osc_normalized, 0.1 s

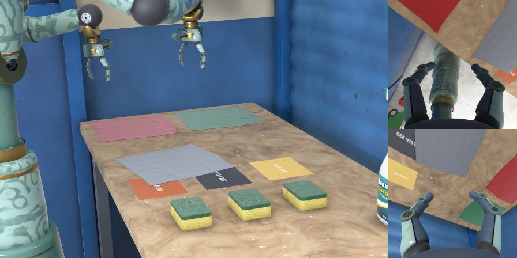R 360 -360 1106, -1 1 -100, 20 98 0, 49, tips 0 -32 96, 0 28 97. L 305 -94 1067, 7 -3 -100, -20 -98 1, 50, tips 0 33 97, 0 -28 97. Camera -1115 -1172 1417, 84 46 -28, 47 -88 -4

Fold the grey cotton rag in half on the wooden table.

[0.059, 0.063, -0.061, 0.002, 0.002, -0.090, 0.07, 0.000, 0.019, 0.001, 0.000, 0.016, 0.001, -0.064, -0.110, -0.030, -0.013, -0.032, -0.089, 0.06, 0.000, -0.014, 0.001, 0.000, -0.018, 0.001]
